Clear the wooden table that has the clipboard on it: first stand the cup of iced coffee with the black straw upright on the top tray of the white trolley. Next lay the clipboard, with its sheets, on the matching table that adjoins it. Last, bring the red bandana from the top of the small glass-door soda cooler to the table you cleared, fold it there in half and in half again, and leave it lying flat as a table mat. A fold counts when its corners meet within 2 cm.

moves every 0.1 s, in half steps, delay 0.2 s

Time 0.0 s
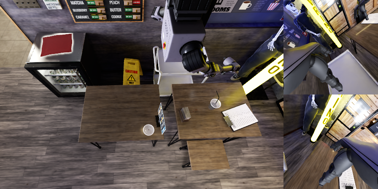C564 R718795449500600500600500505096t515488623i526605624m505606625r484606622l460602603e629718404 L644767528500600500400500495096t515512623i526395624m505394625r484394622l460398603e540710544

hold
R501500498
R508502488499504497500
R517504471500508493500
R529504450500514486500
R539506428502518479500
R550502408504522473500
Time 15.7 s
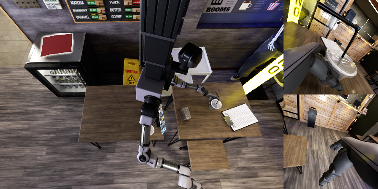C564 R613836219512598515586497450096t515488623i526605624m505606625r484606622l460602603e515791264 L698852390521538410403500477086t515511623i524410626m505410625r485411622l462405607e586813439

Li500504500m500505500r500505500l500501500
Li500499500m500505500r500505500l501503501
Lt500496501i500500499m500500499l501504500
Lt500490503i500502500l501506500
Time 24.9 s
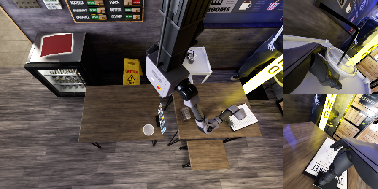C564 R734836365497598519594497535096t515488623i526605624m505606625r484606622l460602603e636791317 L663859548583537458455500411082t514509624i524411625m505413626r486416622l464416609e561803497

Lt501501500i501490499r499486500l497488495
Lr499491500l498491496
Lr499493500
hold
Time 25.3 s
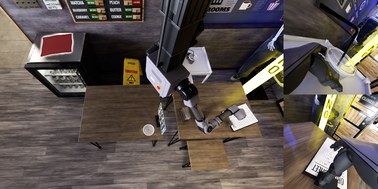C564 R734836365497598519594497535096t515488623i526605624m505606625r484606622l460602603e636791317 L663859548583537458455500411096t515513623i526395624m505395626r484398622l461401605e561803497

hold
hold
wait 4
L488498504
L476496510
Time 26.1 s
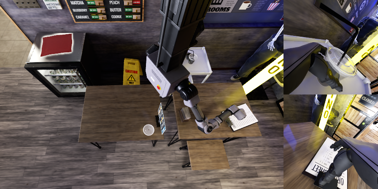C564 R734836365497598519594497535096t515488623i526605624m505606625r484606622l460602603e636791317 L663859548583537458455500411096t515513623i526395625m505394626r484393622l460398603e561803497

L462496517
L453492524
L434484533
L417476540
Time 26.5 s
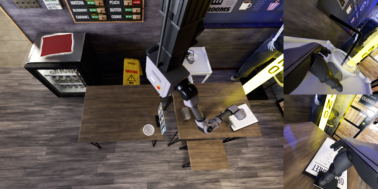C564 R734836365497598519594497535096t515488623i526605624m505606625r484606622l460602603e636791317 L657858551583537458455499411096t515513623i526395625m505394626r484393622l460398603e554805497

L406470545
L406462545
L416444542
L429426534
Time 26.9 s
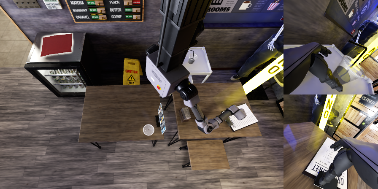C564 R734836365497598519594497535096t515488623i526605624m505606625r484606622l460602603e636791317 L639852560583537458455499411096t515513623i526395625m505394626r484393622l460398603e537807501

L453408524
L474394514
L488386507
L491386503
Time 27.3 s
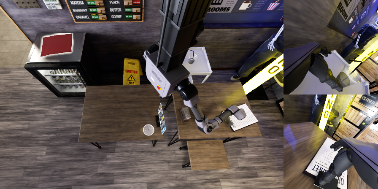C564 R734836365497598519594497535096t515488623i526605624m505606625r484606622l460602603e636791317 L628834566583537458455500411096t515513623i526395625m505394626r484393622l460398603e521804505

L494388498504504501500
L499398494512510503500
L511422488520518506500
L518446481526522508500
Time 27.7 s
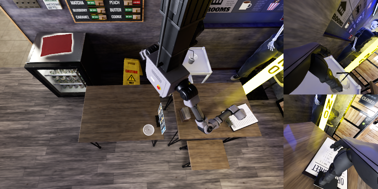C564 R734836365497598519594497535096t515488623i526605624m505606625r484606622l460602603e636791317 L626812565581540457453502412096t515513623i526395625m505394626r484393622l460398603e514799510

L521462476529524507500
L520470475530524509500
L518474476530524509500
L516472477532524507500
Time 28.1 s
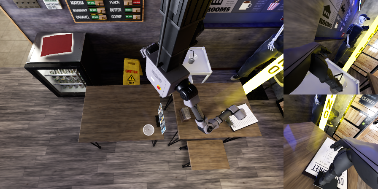C564 R734836364497598519594497535096t515488623i526605624m505606625r484606622l460602603e636791317 L630803561571554455439516423096t515513623i526395625m505394626r484393622l460398603e517797513

L514472476532526507500
L513472477530524506500
L511472481530524506500
L508472481530524506500
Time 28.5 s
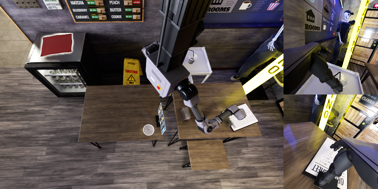C564 R734836365497598519594497535096t515488623i526605624m505606625r484606622l460602603e636791317 L632798556561567457426528439096t515513623i526395625m505394626r484393622l460398603e522796515

L506472480532524507500
L506472480532524507500
L505474482531524504500
L504472483529526503500
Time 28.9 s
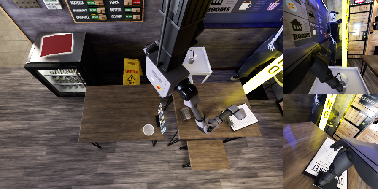C564 R734836365497598519594497535096t515488623i526605624m505606625r484606622l460602603e636791317 L633793552551578464416536460096t515513623i526395625m505394626r484393622l460398603e526795517

L501472484531526504500
L500472486531524504500
L499474487531524504500
L497474486529524503500
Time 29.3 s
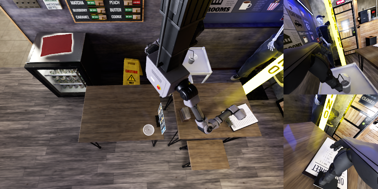C564 R734836365497598519594497535096t515488623i526605624m505606625r484606622l460602603e636791317 L633787549543586474410540484096t515513623i526395625m505394626r484393622l460398603e531793519

L496472488531524504500
L498474489529524503500
L498478492525520502500
L497484493519514501500
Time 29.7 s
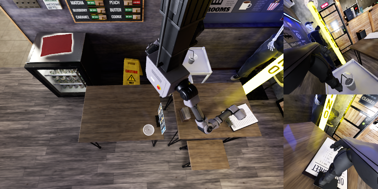C564 R734836365497598519594497535096t515488623i526605624m505606625r484606622l460602603e636791317 L633782547538592487408539509096t515513623i526395625m505394626r484393622l460398603e535791520

L498490496512508501500
hold
hold
hold
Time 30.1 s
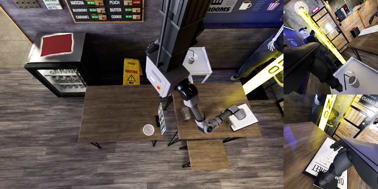C564 R734836365497598519594497535096t515488623i526605624m505606625r484606622l460602603e636791317 L632780547537593493409537519096t515513623i526395625m505394626r484393622l460398603e537790521

B500498505
B501492518
B502484537
B504477553
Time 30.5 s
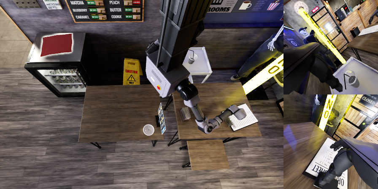C564 R735836367496598519593497536096t515488623i526605624m505606625r484606622l460602603e639791318 L630780547537593493409537517096t515513623i526395625m505394626r484393622l460398603e535790520

B505473562
B505472562
B503476555
B502483539
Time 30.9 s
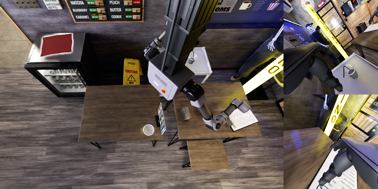C564 R746836390493598518586497551096t515488623i526605624m505606625r484606622l460602603e659791326 L613780551538593499407538502096t515513623i526395625m505394626r484393622l460398603e524790508

B501492520
hold
hold
hold
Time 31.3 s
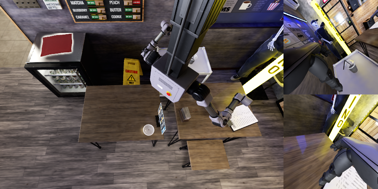C564 R750836401492598517582497557096t515488623i526605624m505606625r484606622l460602603e668791331 L605780551537593502407538495096t515513623i526395625m505394626r484393622l460398603e519790502

hold
hold
hold
R500524500
R502550501
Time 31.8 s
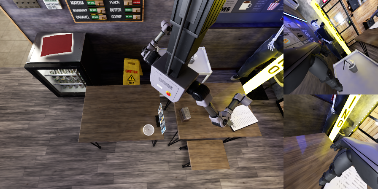C564 R750836401492598517582497557096t515488623i526605624m505606625r484606622l460602603e667791330 L605780551537593502407537495096t515513623i526395625m505394626r484393622l460398603e519790502

R501576503
R501590503
R502590501
R502576501
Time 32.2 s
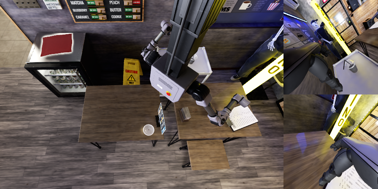C564 R750847401492598518582497557096t515488623i526605624m505606625r484606622l460602603e664797337 L605780551537593502407537495096t515513623i526395625m505394626r484393622l460398603e519790502

R500554500
R500540500
R500522500
hold
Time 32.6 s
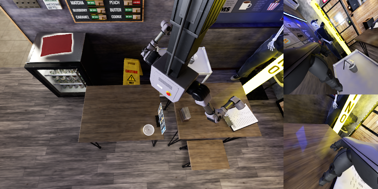C564 R750861401492598518582497557096t515488623i526605624m505606625r484606622l460602603e663800344 L605780551537593502407537495096t515513623i526395625m505394626r484393622l460398603e519790502

R498504499
hold
R499504497499502502500
R500504493
R503504485
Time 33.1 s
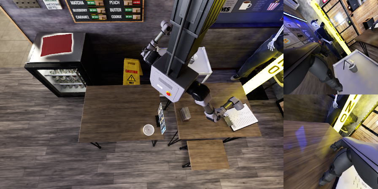C564 R750863401493598518582496557096t515488623i526605624m505606625r484606622l460602603e662801344 L605780551537593502407537495096t515513623i526395625m505394626r484393622l460398603e519790502

R505504475
R508504467498500503500
R506504456498498503500
R501504445496494502500m500498501
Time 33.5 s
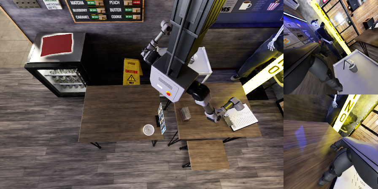C564 R751863398493598518582496557096t515488623i526605624m505608625r484606622l460602603e663799342 L605780551537593502407537495096t515513623i526395625m505394626r484393622l460398603e519790502

R497504437497490501500m500497501
R495504432499488502500t499500500
R497502430499486502500m500495501
R498502431498486503500
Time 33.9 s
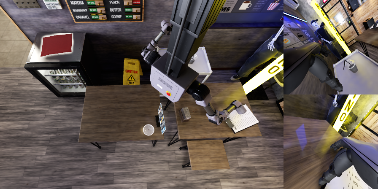C564 R752863388492598516579496561096t516488623i526605624m505609625r484607622l460602603e665795333 L605780551537593502407537495096t515513623i526395625m505394626r484393622l460398603e519790502

R500502432498486503500m500495501
R503502432499488502500t498499500
R504502430499486502500m500495501
R503502432498486503500
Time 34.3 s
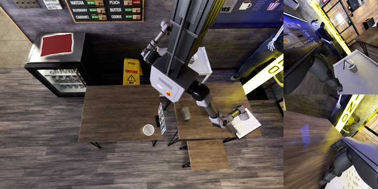C564 R752863375490598515573497569096t515488623i526605624m505607625r484607622l460602603e668788326 L605780551537593502407537495096t515513623i526395625m505394626r484393622l460398603e519790502

R504502445498490503500
R502502458499492502500m500496501
R501502474t501500500
Rm500496501
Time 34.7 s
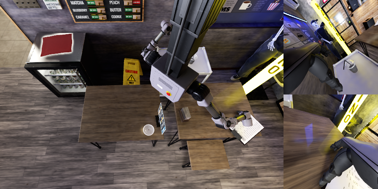C564 R753863363489598514567497574096t514487623i526605624m505607625r484607622l460602603e671783324 L605780551537593502407537495096t515513623i526395625m505394626r484393622l460398603e519790502

hold
hold
R488490511t500508501i500497501m500496500r500496500l501498501
R478478526t500512502i499493501m500493500r501493500l501495503
